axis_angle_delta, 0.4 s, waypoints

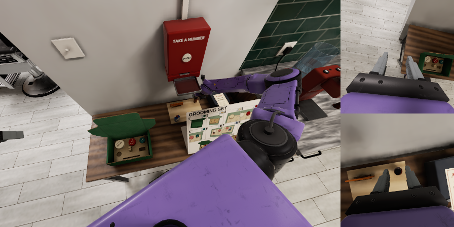R 497 -507 92, 40 -15 -91, -34 -94 0, 44. L 571 385 365, 40 -14 -91, -34 -94 0, 50. Base. Head -32 60. Camera 107 -36 829, 43 -27 -86, -53 -85 0

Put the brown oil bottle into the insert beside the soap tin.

right position: 0.1 0.0 -4.5; rotation: -0.40 -0.92 0.02 0.1
left position: 0.0 0.0 0.0
base: 0.0 0.0 0.0
head: 0.2 0.0
